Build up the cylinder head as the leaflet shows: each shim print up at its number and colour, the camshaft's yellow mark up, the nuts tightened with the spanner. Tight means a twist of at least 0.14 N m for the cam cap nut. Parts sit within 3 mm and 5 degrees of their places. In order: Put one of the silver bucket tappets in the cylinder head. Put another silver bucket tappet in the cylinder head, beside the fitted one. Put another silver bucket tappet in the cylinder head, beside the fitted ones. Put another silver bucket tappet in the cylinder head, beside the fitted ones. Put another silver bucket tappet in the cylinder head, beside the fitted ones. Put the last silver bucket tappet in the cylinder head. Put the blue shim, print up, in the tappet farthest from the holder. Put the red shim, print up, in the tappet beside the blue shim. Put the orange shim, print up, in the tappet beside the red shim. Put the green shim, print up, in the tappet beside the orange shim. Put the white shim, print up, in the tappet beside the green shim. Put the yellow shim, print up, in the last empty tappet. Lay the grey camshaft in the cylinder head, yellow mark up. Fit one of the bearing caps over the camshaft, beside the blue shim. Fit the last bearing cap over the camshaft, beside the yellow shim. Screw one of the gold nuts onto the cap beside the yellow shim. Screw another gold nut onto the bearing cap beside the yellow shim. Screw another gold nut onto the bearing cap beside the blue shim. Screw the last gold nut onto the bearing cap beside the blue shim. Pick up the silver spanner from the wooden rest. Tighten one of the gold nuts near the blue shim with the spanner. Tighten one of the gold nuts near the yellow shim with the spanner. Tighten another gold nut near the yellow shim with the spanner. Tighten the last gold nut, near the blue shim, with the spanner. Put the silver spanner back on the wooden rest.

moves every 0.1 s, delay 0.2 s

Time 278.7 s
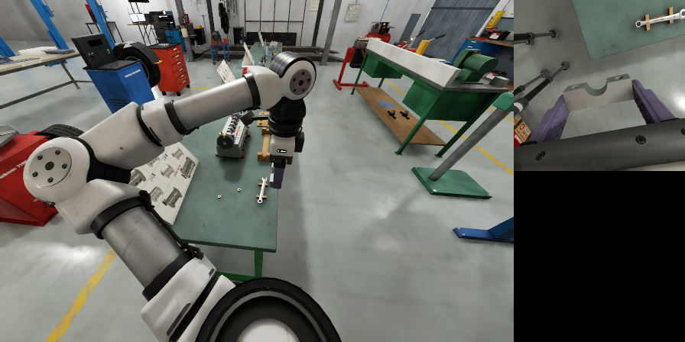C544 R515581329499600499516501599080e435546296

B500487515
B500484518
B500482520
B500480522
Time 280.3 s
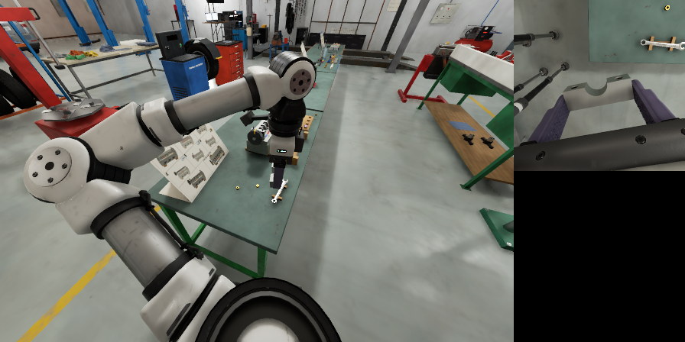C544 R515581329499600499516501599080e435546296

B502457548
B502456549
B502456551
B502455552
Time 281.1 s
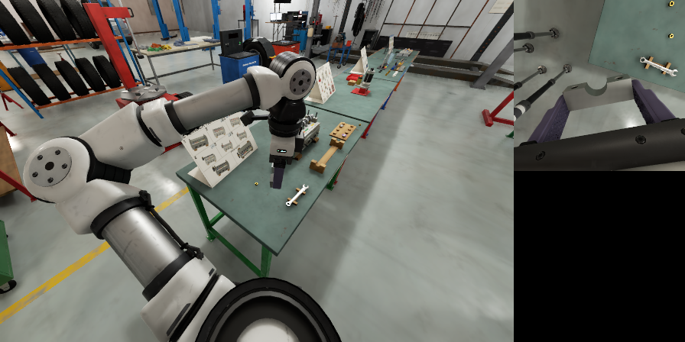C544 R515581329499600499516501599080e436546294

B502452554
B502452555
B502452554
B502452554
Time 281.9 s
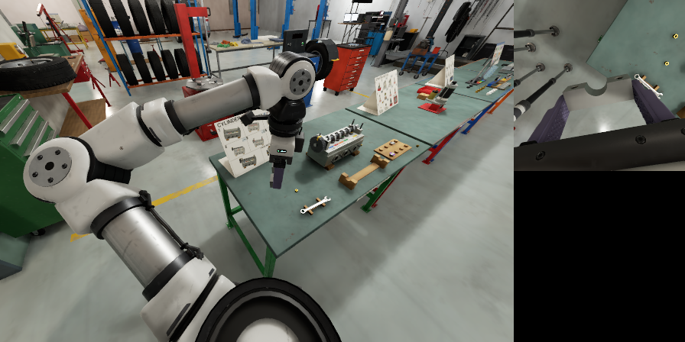C544 R515581329499600499516501599080e435546296

B502455552
B502455551
B501456550
B501457548
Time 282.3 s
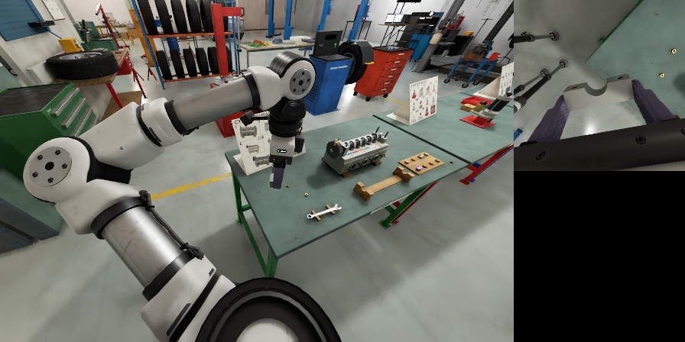C544 R515581329499600499516501599080e435546296

B501459547
B502460546
B502461544
B501462542
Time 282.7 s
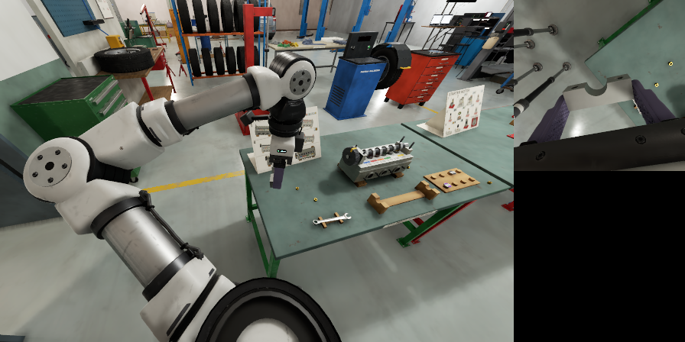C544 R515581329499600499516501599080e435546296

B501464540
B501466539
B501468537
B500469535
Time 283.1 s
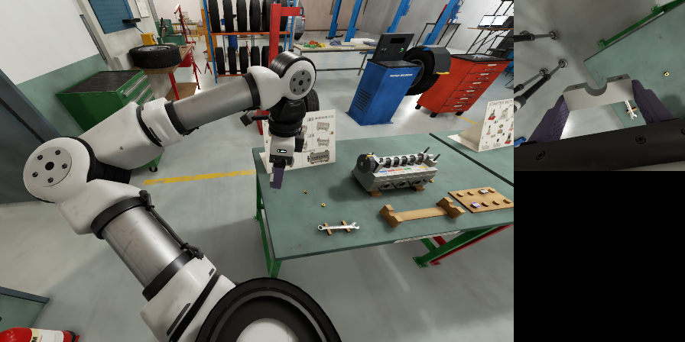C544 R515581329499600499516501599080e435546296

B500471532
B500473530
B501476528
B501478525
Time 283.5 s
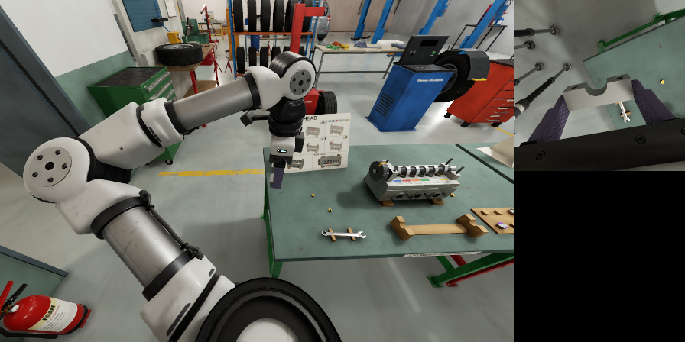C544 R515581329499600499516501599080e435546295

B501480523
B500482520
B500484518
B500486515
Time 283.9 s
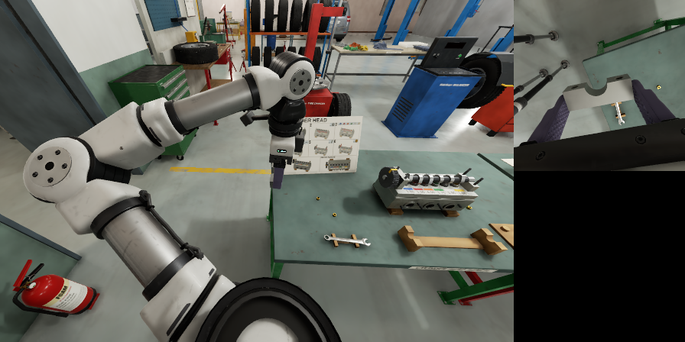C544 R515581329499600499516501599080e435546295

B500489513
B500492510
B500494507
B500496504
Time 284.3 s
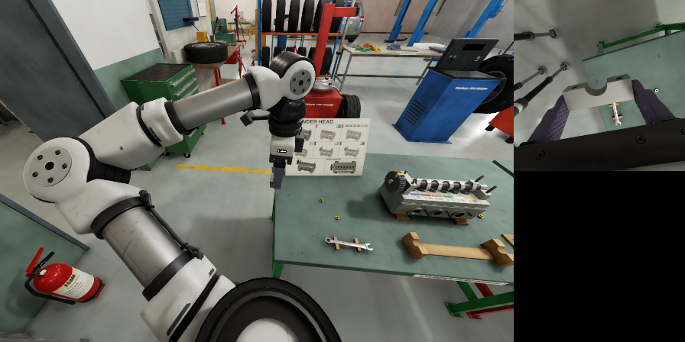C544 R515581329498600499516501599080e435546296

hold
B500498500
B500496500
B500492500
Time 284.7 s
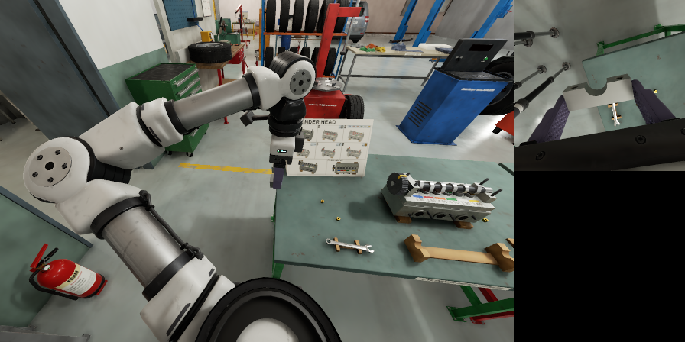C544 R515581329498600499516501599080e435546296

B500489500
B501486500
B501483500
B501480500
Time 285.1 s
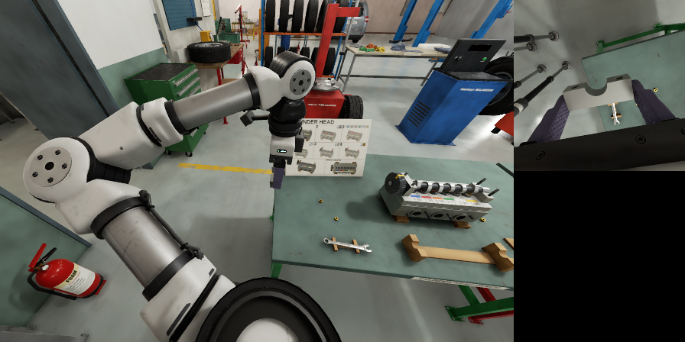C544 R515581329499600499516501599080e436546296

B501477500
B501475500
B501473500
B501470500
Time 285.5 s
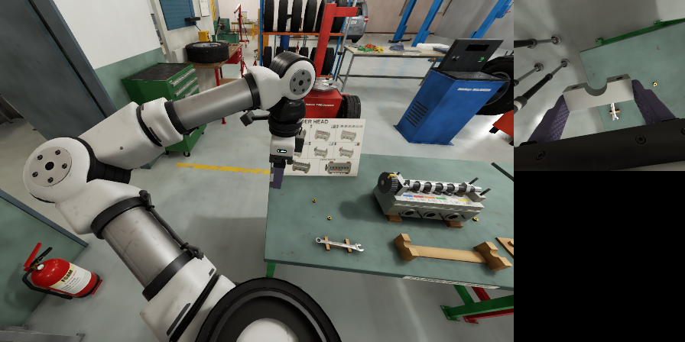C544 R515581329499600499516501599080e437546296

B502467500
B502465500
B502463500
B501461500
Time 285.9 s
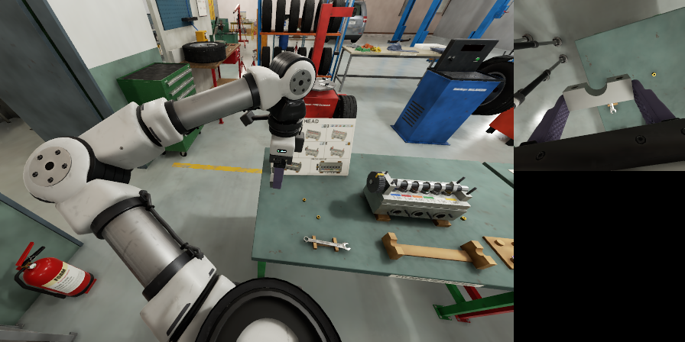C544 R515581329499600499516501599080e437546296

B501460500
B502458499
B502457499
B502455500
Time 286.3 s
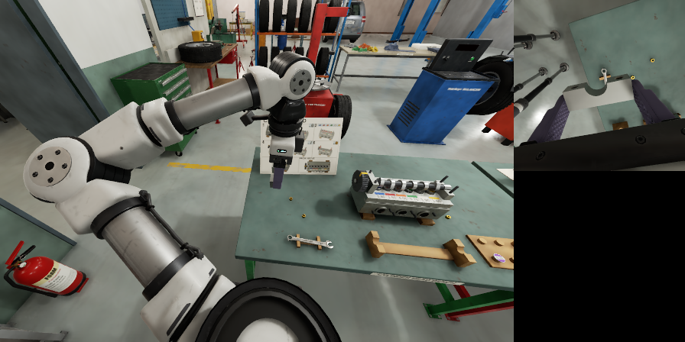C544 R515581329498600499516501599080e438546296

B502455500
B502454500
B502453500
B502452500
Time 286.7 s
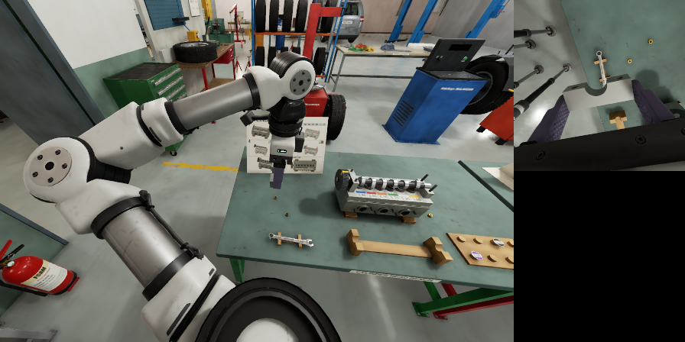C544 R515581329499600499516501599080e435546296

B502452500
B502453500
B502453500
B502453500
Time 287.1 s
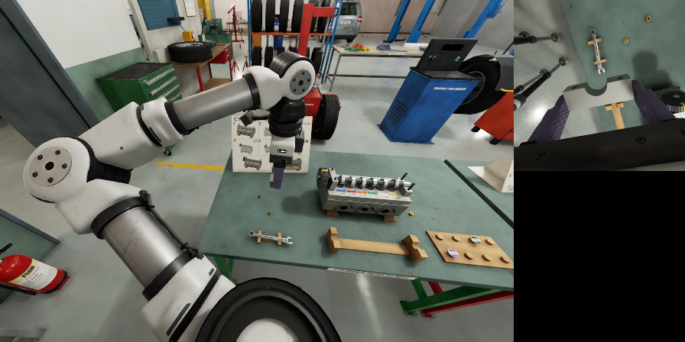C544 R515581329498600499516501599080e438546296

B502454500
B502455499
B502456499
B502457500
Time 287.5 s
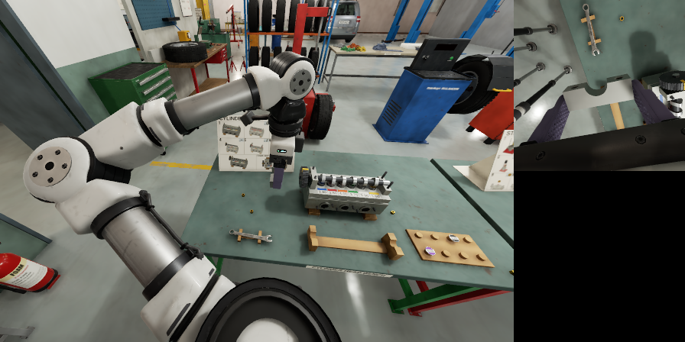C544 R515581329498600499516501599080e435546296

B502458500
B502460500
B502461500
B502463500
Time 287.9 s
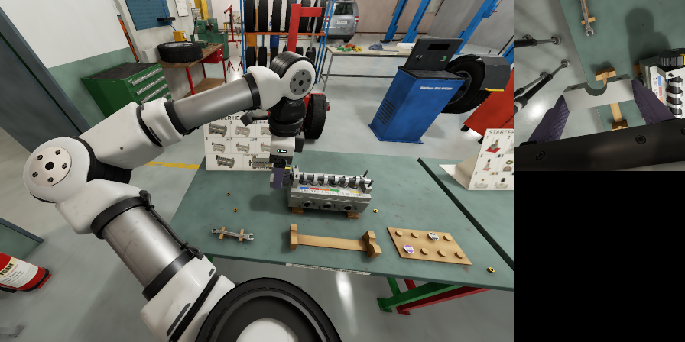C544 R515581329498600499516501599080e437546296

B502466500
B501468500
B501470500
B501473500
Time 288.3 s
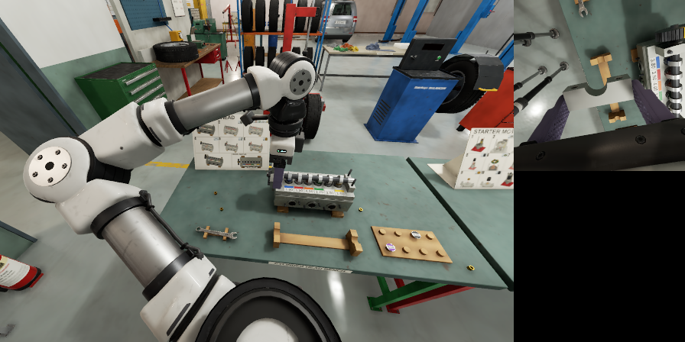C544 R515581329498600499516501599080e435546296

B501476500
B501478500
B501481500
B501484500
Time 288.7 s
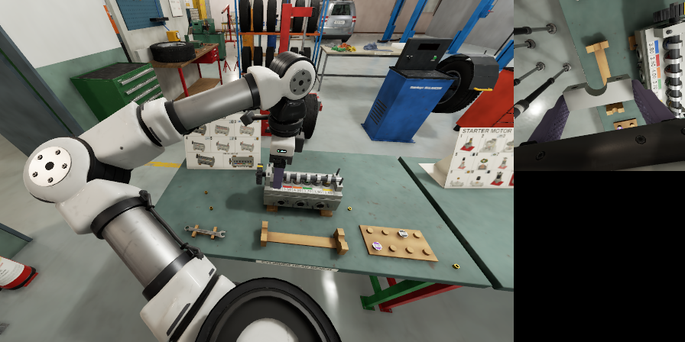C544 R515581329498600499516501599080e435546296

B501487500
B500490500
B500493500
B500496500
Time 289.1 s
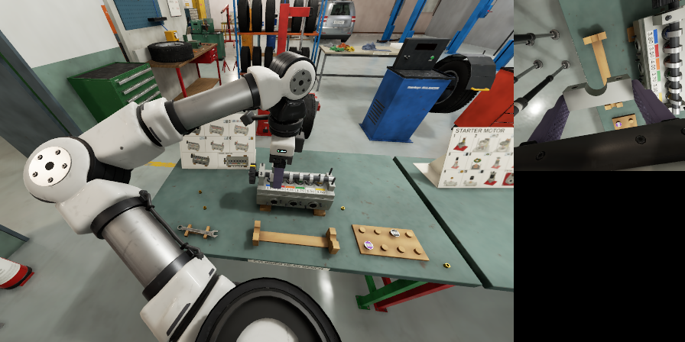C544 R515581329498600499516501599080e435546296

hold
hold
hold
hold
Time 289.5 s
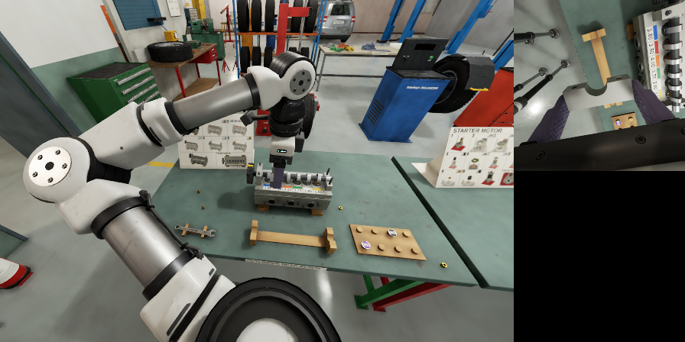C544 R515581329498600499516501599080e435546296

hold
B500498501
B501491504
B502481507
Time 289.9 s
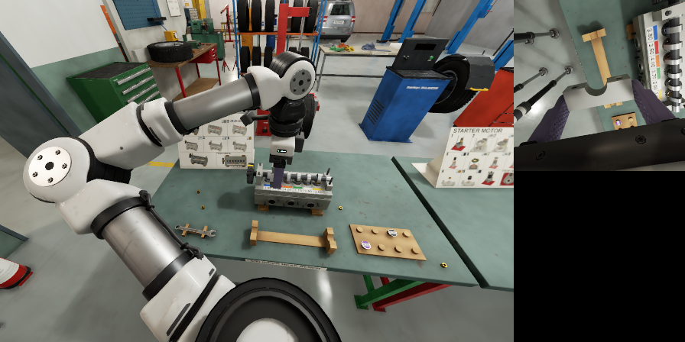C544 R515581329499600499516501599080e435546296

B504473510
B504470511
B503474510
B502482507
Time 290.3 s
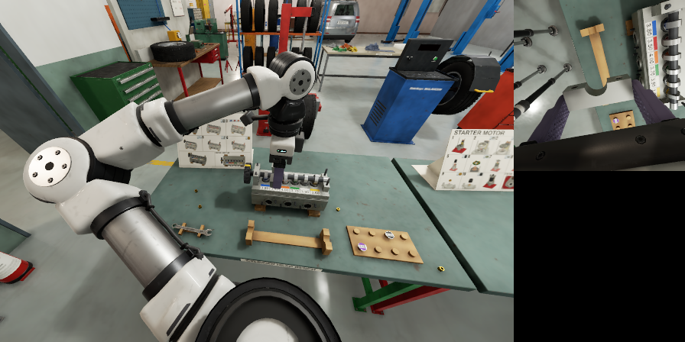C544 R515581329498600499516501599080e435546296

hold
hold
hold
hold
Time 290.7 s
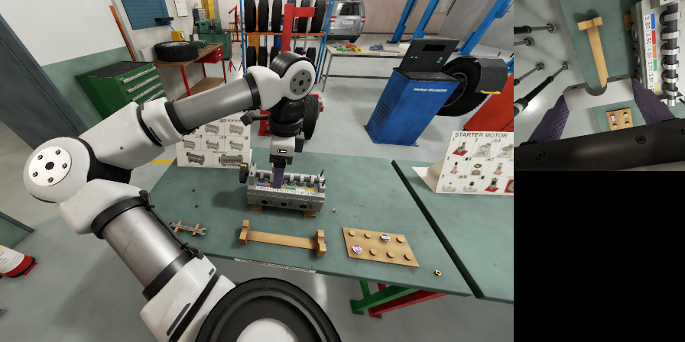C544 R515581329498600499516501599080e435546296

hold
hold
hold
R499501501500499499500
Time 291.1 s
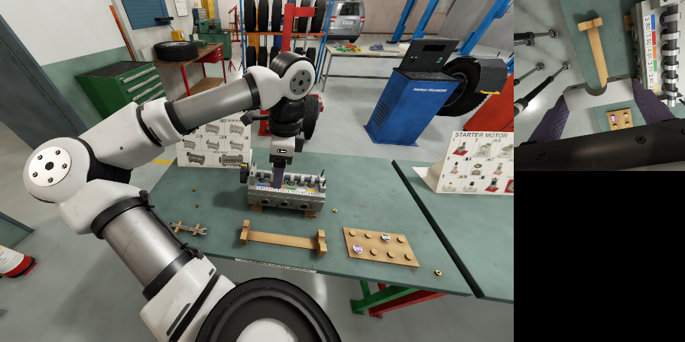C544 R515581329498600499516501599080e435546296

R494505507501497496500
R487512515503493492500
R479519523504489487500
R474523530505486484500
